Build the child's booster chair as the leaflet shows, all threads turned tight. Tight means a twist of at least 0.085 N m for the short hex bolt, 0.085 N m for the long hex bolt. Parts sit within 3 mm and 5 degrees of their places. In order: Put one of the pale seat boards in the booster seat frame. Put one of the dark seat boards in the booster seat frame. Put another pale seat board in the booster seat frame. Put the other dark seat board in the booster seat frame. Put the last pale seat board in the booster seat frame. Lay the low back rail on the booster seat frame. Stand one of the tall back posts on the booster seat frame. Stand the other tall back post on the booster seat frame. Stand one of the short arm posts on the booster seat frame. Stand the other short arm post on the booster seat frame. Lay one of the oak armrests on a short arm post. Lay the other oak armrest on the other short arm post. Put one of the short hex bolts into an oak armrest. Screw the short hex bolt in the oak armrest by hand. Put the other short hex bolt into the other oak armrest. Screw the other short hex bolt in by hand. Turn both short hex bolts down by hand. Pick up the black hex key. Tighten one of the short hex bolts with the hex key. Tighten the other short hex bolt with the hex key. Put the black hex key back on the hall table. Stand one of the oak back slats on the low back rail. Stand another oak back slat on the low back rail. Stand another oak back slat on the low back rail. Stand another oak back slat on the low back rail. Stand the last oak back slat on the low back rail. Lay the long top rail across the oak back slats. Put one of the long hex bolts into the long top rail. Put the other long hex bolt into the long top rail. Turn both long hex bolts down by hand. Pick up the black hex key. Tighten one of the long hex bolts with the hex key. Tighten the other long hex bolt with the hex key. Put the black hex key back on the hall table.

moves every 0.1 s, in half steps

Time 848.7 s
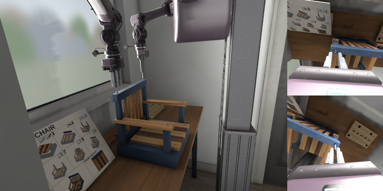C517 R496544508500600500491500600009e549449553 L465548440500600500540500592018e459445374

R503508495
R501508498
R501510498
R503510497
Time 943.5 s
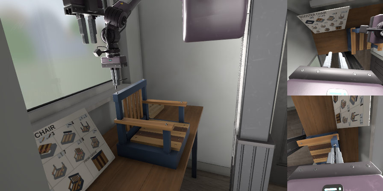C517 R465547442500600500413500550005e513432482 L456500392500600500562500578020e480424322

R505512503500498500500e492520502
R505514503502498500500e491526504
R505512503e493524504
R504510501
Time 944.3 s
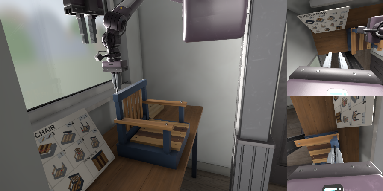C517 R466551442500600501413500549005e511437483 L456500392500600500562500578020e480424322

hold
R504502501500516500500
R504502501500532500500
R506502500500538500500
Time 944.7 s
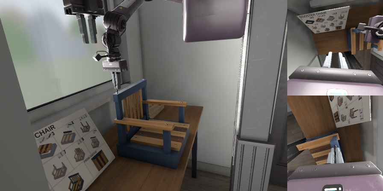C517 R466551442500600501421500562005e511438484 L456500392500600500562500578020e480424322

R506502500500538500500
R506500499500538498500
R506500499500538498500
R506500499500538500500
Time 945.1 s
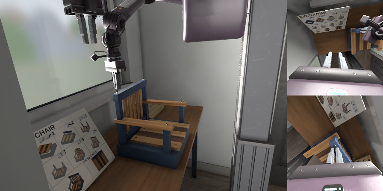C517 R466551441501600501439500580005e511441486 L456500392500600500562500578020e480424322

R504502501500536500500
R504500501500522500500
hold
hold
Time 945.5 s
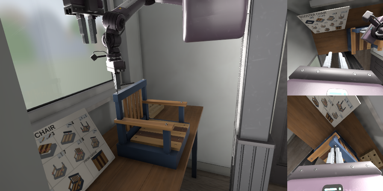C517 R466551441501600501454500589005e511442487 L456500392500600500562500578020e480424322

R504500501500516500500
R504500501500532500500
R504500499500538500500
R504500499500538500500
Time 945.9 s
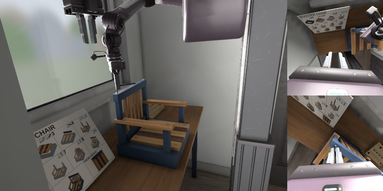C517 R467551441501600500475500597005e511444488 L456500392500600500562500578020e480424322

R506500499500536500500
R504500499500534500500
R504500501500522500500
hold
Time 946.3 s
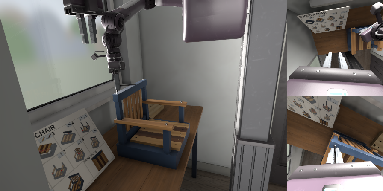C517 R467551441501600500495500600005e511446489 L456500392500600500562500578020e480424322

hold
R504500501500516500500
R504500499500532500500
R504500499500536500500
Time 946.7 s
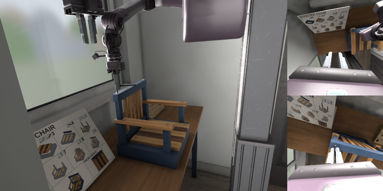C517 R467551440501600500511500599005e511448490 L456500392500600500562500578020e480424322

R504500499500536500500
R504500499500536500500e497510497
R504500499500534500500
R504500501500522500500
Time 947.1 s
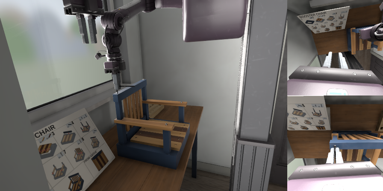C517 R467551440501600500536500593005e511450491 L456500392500600500562500578020e480424322

hold
hold
R502500501500516498500
R502500500500532498500
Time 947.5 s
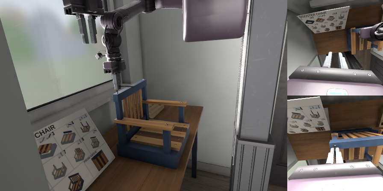C517 R467551440501600499545500589005e511451491 L456500392500600500562500578020e480424322

R502500500500536500500
R502500500500538500500
R502500500500538500500
R502500501500538500500
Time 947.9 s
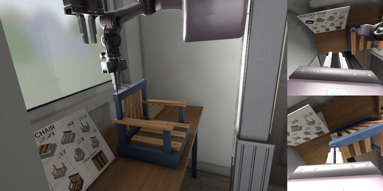C517 R466551439501600499569500573005e510453491 L456500392500600500562500578020e480424322

R502500501500538500500
R502500501500534500500
R504500501500520500500
hold
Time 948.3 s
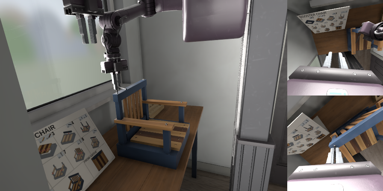C517 R466551439501600499582500558005e511456492 L456500392500600500562500578020e480424322

hold
R502500501500516500500
R502500501500532500500e496494491
R502500501500538500500e498486490
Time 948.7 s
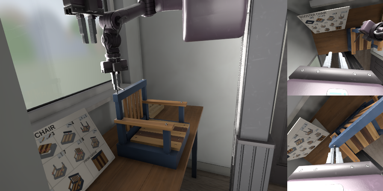C517 R466551439500600499590500544005e511455492 L456500392500600500562500578020e480424322

R502500501500538500500
R502500501500538500500
R502500501500538500500
R502500501500538500500e496494491
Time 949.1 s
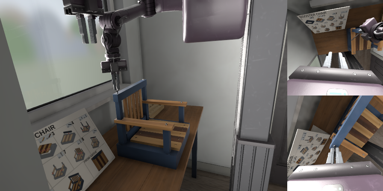C517 R465551439500600499598500520005e511456492 L456500392500600500562500578020e480424322

R502500501500534500500
R502500501500522500500e498494492
hold
hold
